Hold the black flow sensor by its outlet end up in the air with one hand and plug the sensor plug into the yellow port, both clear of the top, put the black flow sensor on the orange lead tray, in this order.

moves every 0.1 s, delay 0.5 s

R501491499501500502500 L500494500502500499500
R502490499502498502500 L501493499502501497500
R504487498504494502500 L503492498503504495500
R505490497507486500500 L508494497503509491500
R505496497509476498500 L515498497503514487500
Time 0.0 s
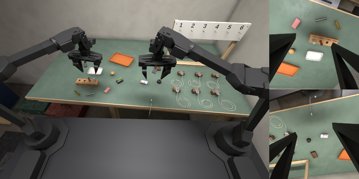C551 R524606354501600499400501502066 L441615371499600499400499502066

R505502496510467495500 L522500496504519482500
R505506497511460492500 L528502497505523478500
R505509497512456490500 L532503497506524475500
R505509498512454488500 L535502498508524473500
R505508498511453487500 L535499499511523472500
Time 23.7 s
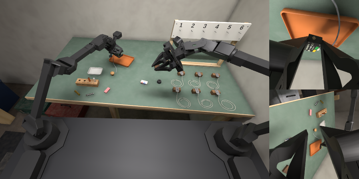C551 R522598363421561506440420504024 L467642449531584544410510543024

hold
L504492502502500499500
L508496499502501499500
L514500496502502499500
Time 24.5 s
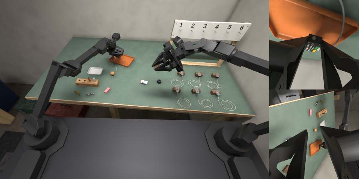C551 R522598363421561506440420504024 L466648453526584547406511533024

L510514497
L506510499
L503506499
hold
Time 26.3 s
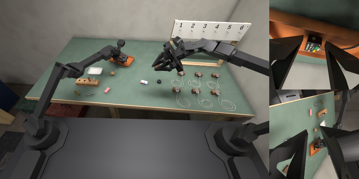C551 R522598363421561506440420504024 L473657451529582549408510538040

L489406483
L489410481
L490416483
L491422485506500496500
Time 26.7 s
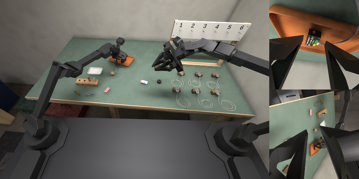C551 R522598363421561506440420504024 L472649449529582549408510538040

L493433488
L495441491
L497450494
hold
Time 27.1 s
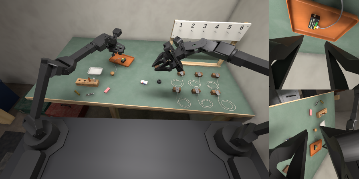C551 R522598363421561506440420504024 L469631444530581550408510538040

hold
hold
L499461498
hold
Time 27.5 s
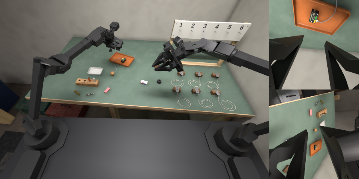C551 R522598363421561506440420505024 L468624442530581550408511538040

hold
L499461498
hold
hold
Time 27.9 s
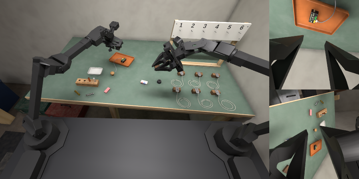C551 R522598363421561506440420505024 L468623442530582549408511538040

hold
hold
hold
hold
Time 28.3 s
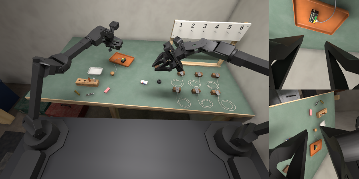C551 R522598363421561506440420505024 L468623442530582549408511538040

done
